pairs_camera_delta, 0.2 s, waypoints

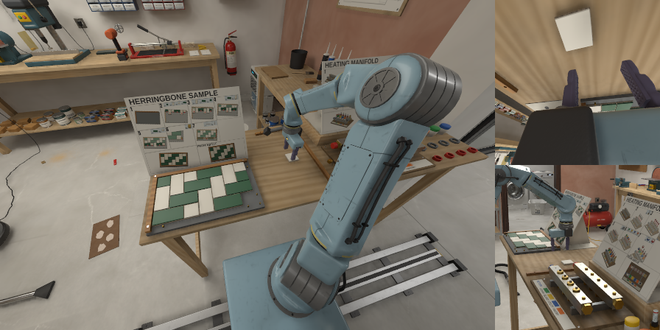R 167 -76 704, 0 68 74, 26 71 -65, 58. Base. Head -15 47. Camera 534, 0 -68 -73

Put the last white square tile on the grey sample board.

position x=+27 y=-8 z=+29 rotation rx=+0.1 ry=+0.3 rz=-0.4 | base forward=+0 left=+0 turn_left=+0.0
